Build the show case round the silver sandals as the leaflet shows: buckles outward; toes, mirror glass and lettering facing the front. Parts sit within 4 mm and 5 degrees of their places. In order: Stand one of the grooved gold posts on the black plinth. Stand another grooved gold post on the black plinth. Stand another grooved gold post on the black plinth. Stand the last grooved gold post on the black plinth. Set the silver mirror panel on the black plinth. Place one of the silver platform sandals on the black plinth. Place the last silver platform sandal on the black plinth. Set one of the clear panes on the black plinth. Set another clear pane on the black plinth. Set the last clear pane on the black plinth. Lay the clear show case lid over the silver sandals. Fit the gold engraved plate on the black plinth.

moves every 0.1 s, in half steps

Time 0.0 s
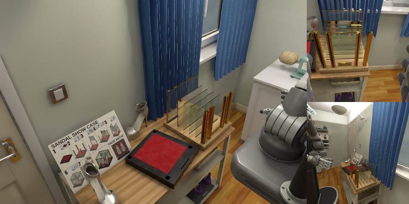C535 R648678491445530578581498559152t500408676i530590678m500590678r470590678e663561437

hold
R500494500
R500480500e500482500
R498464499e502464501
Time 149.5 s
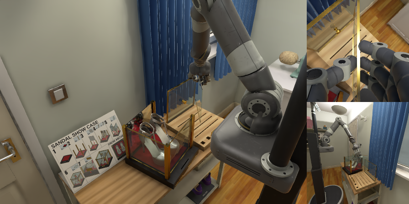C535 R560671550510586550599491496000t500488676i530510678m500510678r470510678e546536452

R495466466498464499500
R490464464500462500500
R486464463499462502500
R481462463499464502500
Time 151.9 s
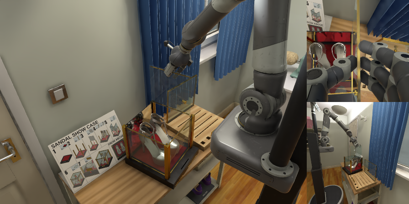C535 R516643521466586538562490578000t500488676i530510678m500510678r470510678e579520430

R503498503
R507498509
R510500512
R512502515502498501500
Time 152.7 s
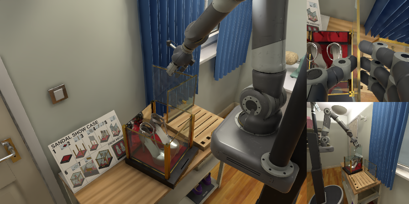C535 R519644525465586538561490578000t500488676i530510678m500510678r470510678e578521432

R500512500
R501510498
R501506498
R500504500
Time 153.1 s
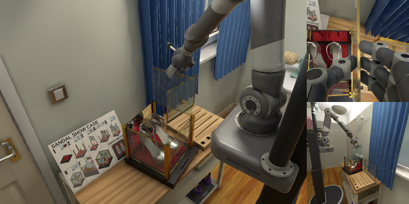C535 R519647525465586538561490578000t500488676i530510678m500510678r470510678e577521434

hold
hold
R503498499
hold
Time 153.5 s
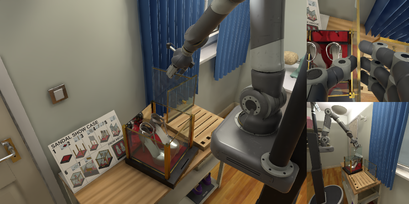C535 R519647525465586538561490578000t500488676i530510678m500510678r470510678e577521434

hold
R500504500
R500514500
R502530501
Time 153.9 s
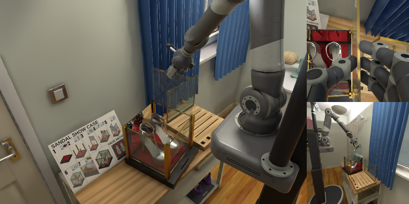C535 R519649525465586538561490578000t500488676i530510678m500510678r470510678e577522435

R501540503
R503536503499500502500
R502524501
R503520499
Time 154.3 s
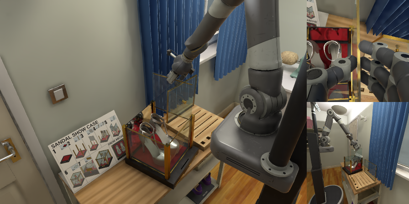C535 R519657526465586538561491578000t500488676i530510678m500510678r470510678e575524442

R501518498
R501520498
R502522501498500499500
R502522501
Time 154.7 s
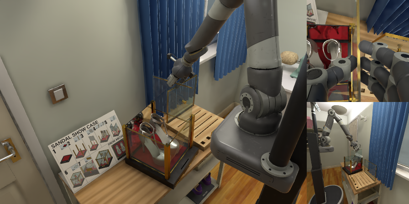C535 R520662526465586537561491578000t500488676i530510678m500510678r470510678e576525448

R500526500
R503532499
R502534501
R500532500
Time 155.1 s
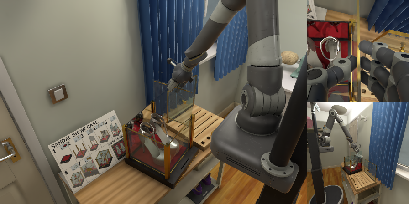C535 R520669526465586537561491578000t500488676i530510678m500510678r470510678e584529459

R498538499e527528555
R499560497e522544574
R500582500502500501500e518562592
R500590500
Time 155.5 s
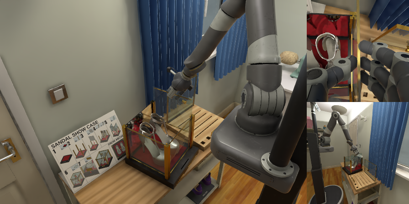C535 R519683526465586537561491578000t500488676i530510678m500510678r470510678e589539476

R500588500
R501584498
R503576497
R503556499
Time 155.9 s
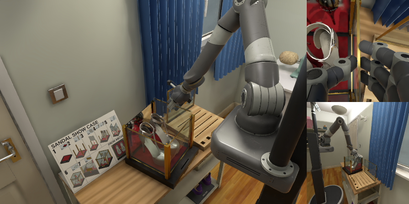C535 R519702526465586537561491578000t500488676i530510678m500510678r470510678e591556493

R501534498i500488494
R501516498
R503508499
hold
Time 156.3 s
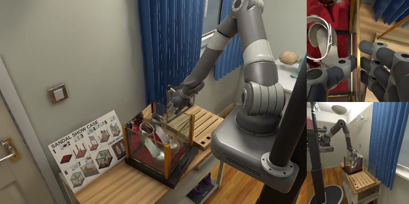C535 R519707526465586538561491578000t500488676i530510678m500510678r470510678e591561497

hold
hold
R500500500t500514494i500491497m500493497r500491496
Rt500504498i500497499m500498499r500497499
Rt500499500i500501500m500501500r500501500
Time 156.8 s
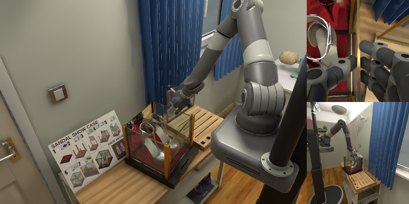C535 R519708526465586538561491578000t500487676i530510678m500511678r470510678e591561497

Rt500498500i500502500m500502500r500502500
Rt500497500i500503500m500503500r500503500
Rt500496500i500504500m500504500r500505500
Rt500494500i500505500m500505500r500506500
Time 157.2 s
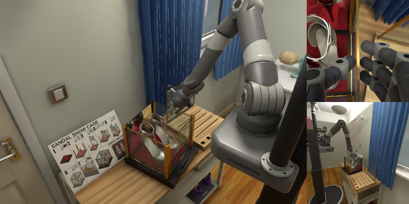C535 R520707526465586538561491578007t500484676i530514678m500514678r470514678e591561497

Rt500496500
Ri500503500
hold
Rm500501500
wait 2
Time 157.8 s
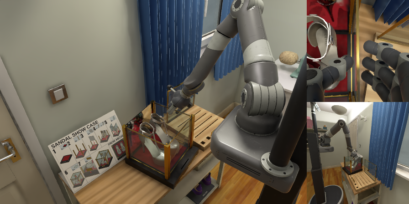C535 R520707526465586538561491578014t500480676i530518678m500517678r470518678e591561497

R501492498
R501482498t500496500i500504500m500504500r500503500e507484488
R503460497t500488500i500512500m500512500r500512500e508464471
R505440493497500501500t500487500i500512500m500512500r500512500e504442455
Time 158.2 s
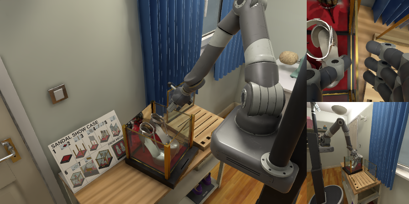C535 R520701526465586538562491578027t500474676i530524678m500524678r470524678e592557494

R506438494495504502500e503440450
R506450496490508505500
R504470499482514508500
R504486506478520513500
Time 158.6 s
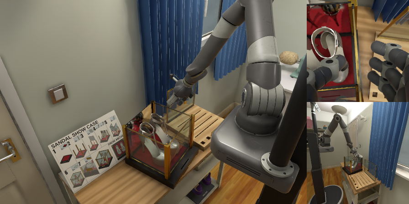C535 R521691525463587532569502573040t500467676i530530678m500530678r470530678e593546484

R504494506476522515500
R506496506474522514500
R505498504474522514500
R503498503474522512500
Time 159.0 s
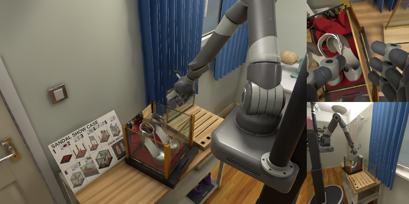C535 R522691525458588522579523557040t500467676i530530678m500530678r470530678e596546483

R505496504475522510500
R503494503473524509500
R502494501473524509500
R501494503473524509500
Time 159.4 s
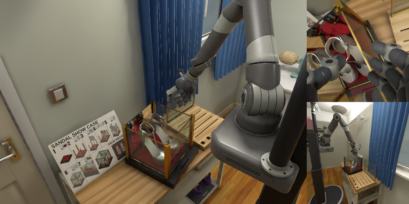C535 R523690526455588511585539535040t500467676i530530678m500530678r470530678e590544482

R505496504474524508500
R505494504474522508500
R502494501472522507500
R502494501473524505500
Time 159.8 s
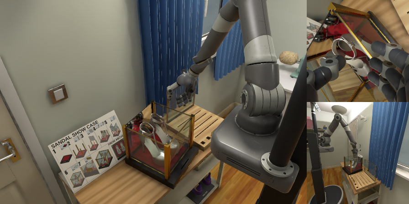C535 R523688526451587502587549510040t500467676i530530678m500530678r470530678e586544481

R501494503473524503500
R503492503473524503500
R501492503473524503500
R501494503473524503500
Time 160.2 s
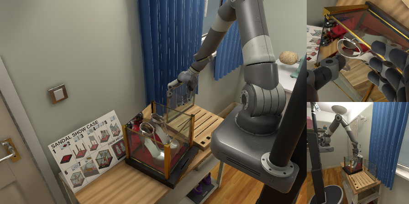C535 R524686527448585493585550483040t500467676i530530678m500530678r470530678e583544482

R501494503473524503500
R501494503471524502500
R502492505471524502500
R502492505471524502500
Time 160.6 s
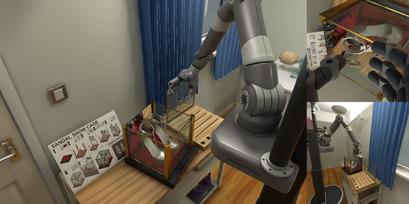C535 R524685527445582485578545456040t500467676i530530678m500530678r470530678e582547484

R502492505472524501500
R501492504474524501500
R501494504474524501500
R502494505472524501500
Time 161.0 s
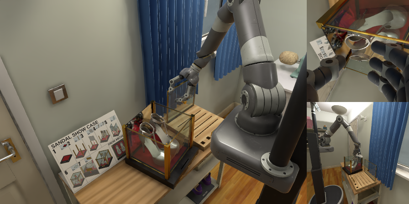C535 R524683528441578479567533434040t500467676i530530678m500530678r470530678e582549487

R504494508472524501500
R504494508473524499500
R502492507473524499500
R500494506472522501500
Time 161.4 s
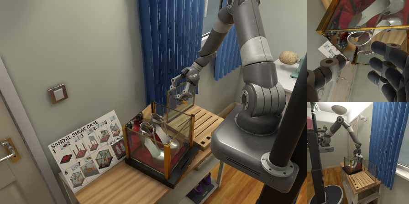C535 R525681529437573474553517417040t500467676i530530678m500530678r470530678e583551489

R502496507472522501500
R504494508471524498500
R504494508471524498500
R504496508473522499500e518518515
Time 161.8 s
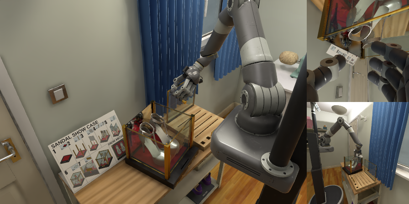C535 R525680531433568471537496407040t500467676i530530678m500530678r470530678e584555492

R504496512473522499500
R506496513470524500500
R505498510470524500500
R503498510473522499500
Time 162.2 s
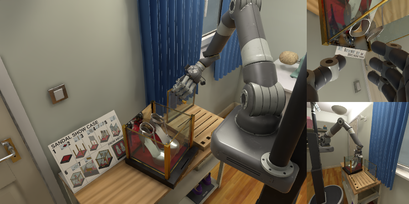C535 R526679534428562469519474405040t500467676i530530678m500530678r470530678e588559495

R505498510473522499500
R505498510473522499500
R502498505483512500500
R499500502496504501500
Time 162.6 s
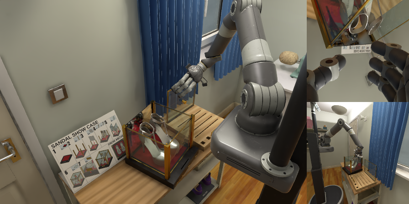C535 R527679535424557468508460409040t500467676i530530678m500530678r470530678e590561497

hold
hold
R504500506487508500500
R507500511475518499500
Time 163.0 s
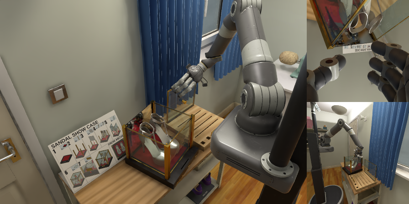C535 R527679536423556468503454411040t500467676i530530678m500530678r470530678e590562498

R508502513470522500500
R508502513470522500500
R508502513471522498500
R507502515471522498500
